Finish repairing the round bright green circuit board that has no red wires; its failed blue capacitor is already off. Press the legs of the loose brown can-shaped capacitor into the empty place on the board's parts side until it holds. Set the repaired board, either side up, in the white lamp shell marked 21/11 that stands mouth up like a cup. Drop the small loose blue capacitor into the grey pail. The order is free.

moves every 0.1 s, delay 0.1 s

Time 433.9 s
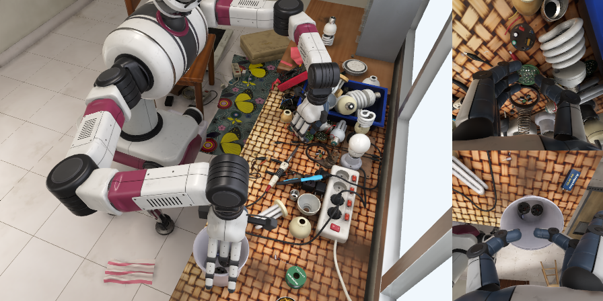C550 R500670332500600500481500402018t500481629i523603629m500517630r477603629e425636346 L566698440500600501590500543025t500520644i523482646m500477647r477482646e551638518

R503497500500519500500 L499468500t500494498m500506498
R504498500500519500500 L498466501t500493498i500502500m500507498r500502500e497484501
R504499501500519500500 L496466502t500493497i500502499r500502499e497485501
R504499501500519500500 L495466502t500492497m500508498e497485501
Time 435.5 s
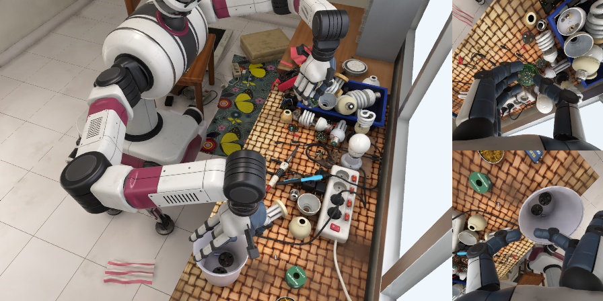C550 R507669333500600500403501477018t500481629i523603629m500517630r477603629e432635347 L562661441500600500590500543024t500518644i523484645m500476647r477484645e547620517

R504501500500519500500
R504500500500519500500
R504500501500519500500
R505500501500519500500
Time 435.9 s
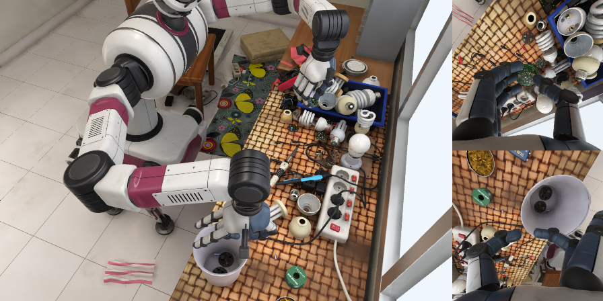C550 R509669333500600500400500505018t500481629i523603629m500517630r477603629e434634347 L562661441500600500590500543024t500518644i523484645m500476647r477484645e547620517

R505500501500519500500
R505500501500519500500
R504501501500518500500
R502501500500511500500
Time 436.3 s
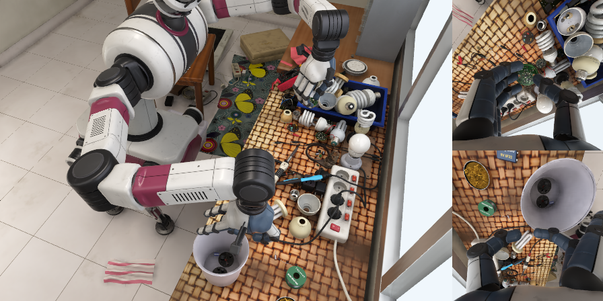C550 R511669334501600500406500533018t500481629i523603629m500517630r477603629e436634347 L562661441500600500590500543024t500518644i523484645m500476647r477484645e547620517

hold
hold
hold
R502500500500508500500
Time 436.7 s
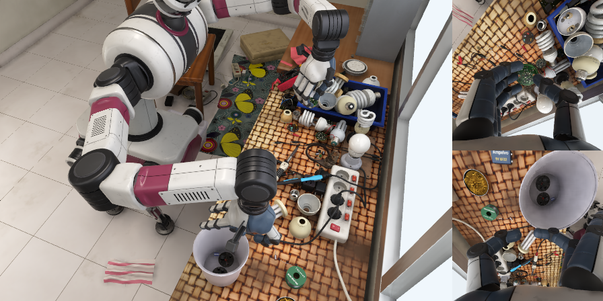C550 R511669334501600500409500542018t500481629i523603629m500517630r477603629e436634347 L562661441500600500590500543024t500518644i523484645m500476647r477484645e547620517

R504500500500516500500
R505500501500519500500
R505500501500519500500
R505500501500519500500
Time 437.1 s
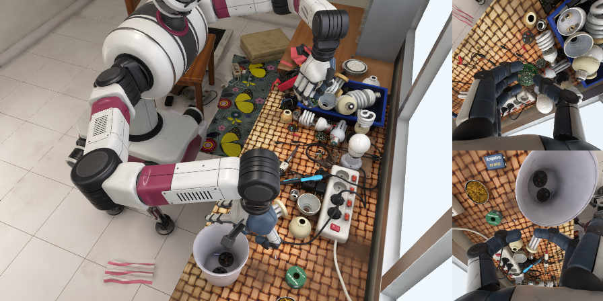C550 R513670334501600500421500561018t500481629i523603629m500517630r477603629e437633348 L562661441500600500590500543024t500518644i523484645m500476647r477484645e547620517

R505500501500519500500
R504500501500519500500
R504500500500519500500
R504500500500519500500
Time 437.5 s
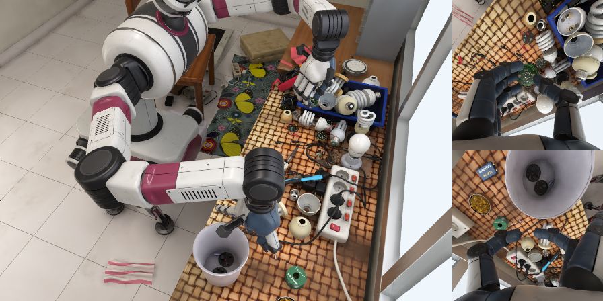C550 R515670334500600500441500581018t500481629i523603629m500517630r477603629e439633348 L562661441500600500590500543024t500518644i523484645m500476647r477484645e547620517

R505501501500519500500e505501501
R505501501500519500500e505502501
R505501501500520500500e504501501
R504500501500520500500e504500501
